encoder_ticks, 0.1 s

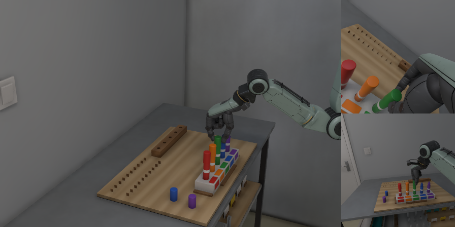R joints -41 -1 125 -17 -91 23, 452 262 162, 0 0 -100, 98 20 0, 8, tips 20 38 148, 21 75 150, 8 54 76, -14 52 67. Torso joints 700. Base. Camera -293 1582 899, 54 -74 -39, -81 -59 0
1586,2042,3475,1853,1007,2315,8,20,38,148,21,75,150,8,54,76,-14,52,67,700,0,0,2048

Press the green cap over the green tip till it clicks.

1586,2039,3469,1854,1015,2317,0,20,41,147,21,72,149,8,54,76,-14,52,67,700,0,0,2048
